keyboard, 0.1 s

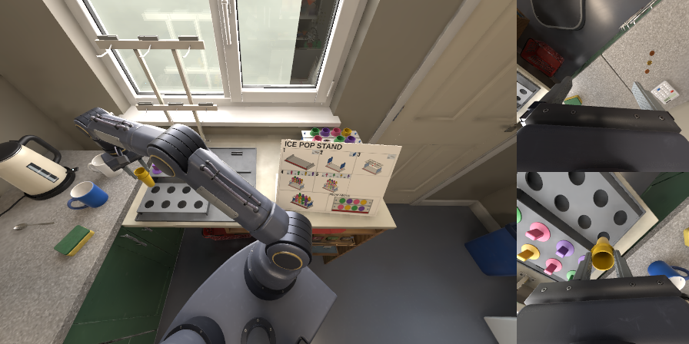R -448 523 398, 0 100 0, -71 0 -70, 37. L -590 367 -137, 0 100 0, -71 0 -70, 110. Base. Head -45 53. Camera 688, 0 79 61, 100 0 0

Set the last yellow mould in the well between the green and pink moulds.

R> d13 r16 w4 x10
